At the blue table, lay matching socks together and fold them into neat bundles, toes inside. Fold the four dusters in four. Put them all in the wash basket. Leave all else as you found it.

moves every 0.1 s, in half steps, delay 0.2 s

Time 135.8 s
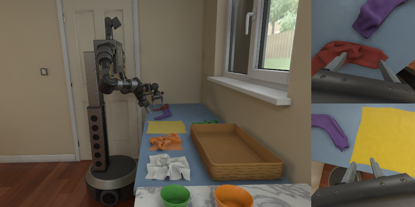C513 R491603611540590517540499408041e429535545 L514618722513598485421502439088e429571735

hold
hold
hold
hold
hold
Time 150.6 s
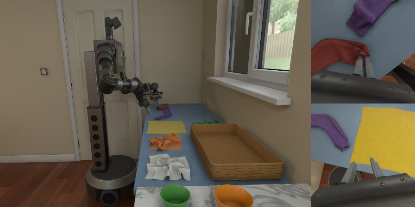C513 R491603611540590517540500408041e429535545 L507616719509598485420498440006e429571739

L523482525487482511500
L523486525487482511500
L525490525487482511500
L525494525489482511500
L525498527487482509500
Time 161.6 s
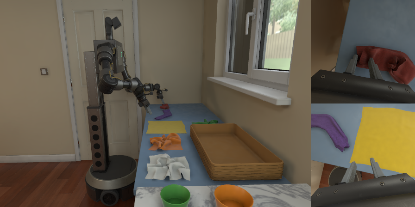C513 R491603611540590517540499408041e429535545 L525623769535593490501489401033e435570749

L501506490
L502506486
L501504490
L501504492
hold
hold
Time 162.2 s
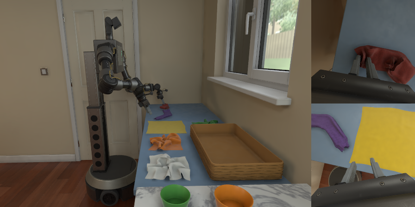C513 R491603611540590517540500408041e429535545 L526623767534593490501489401018e435570748

hold
L498506498500502500491
L498506496500502500491
L498504496500500500491
L498506496500500502493
L500506498
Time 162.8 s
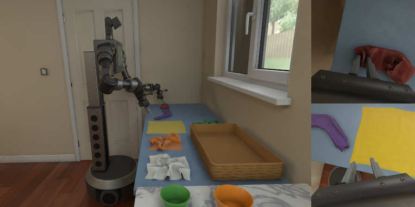C513 R491603611540590517540500408041e429535545 L526623766535593489500488401009e435570748

hold
hold
L498500498504500500500
L498492496508500501490
L499480494512502499500
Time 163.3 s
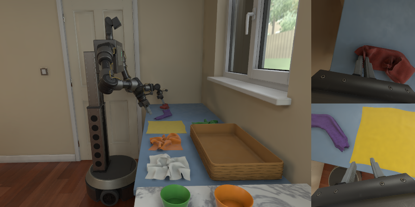C513 R491603611540590517540500408041e429535545 L526623766534593489500489401006e435570748

L499472494516502500500
L499466488518504500500
L498466484518506500500
L499470478518508500500
L499472476518508498500
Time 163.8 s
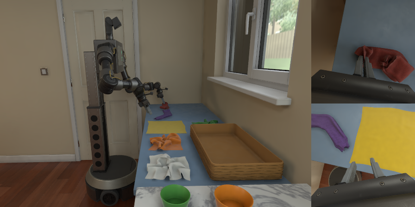C513 R491603611540590517540500408041e429535545 L525616764534594501498502400005e430571755

L497472473518508498500
L497476471516510500500
L498478468516510500500
L498482466516512498500
L496486465516512498500
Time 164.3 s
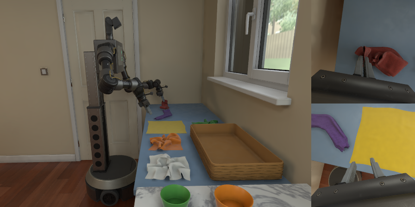C513 R491603611540590517540499408041e429535545 L525610757535592514491518402004e431569768

L496488465516512498500
L496492463518512498500
L496496461519512496500
L496502463519512496500
L496506463519512496500
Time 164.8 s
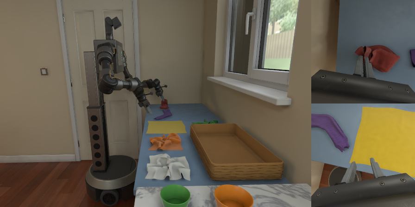C513 R491603611540590517540499408041e429535545 L523606747541588526481536408004e440564779

L496512465521510496500
L496516467521510496500
L497522471521510494500
L497526477521508494500
L498526486519504496500
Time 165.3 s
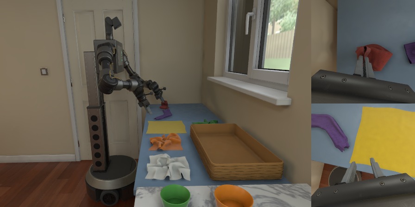C513 R491603611540590517540499408041e429535545 L523610738548580537475553419004e455555782

L497526490515502496500
L499520494510502497500
L500512498508502497500
hold
hold
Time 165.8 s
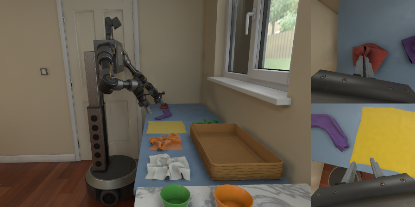C513 R491603611540590517540500408041e429535545 L522615736552572546476564427004e463552777

hold
L493500487
L491500475
L492500479
hold
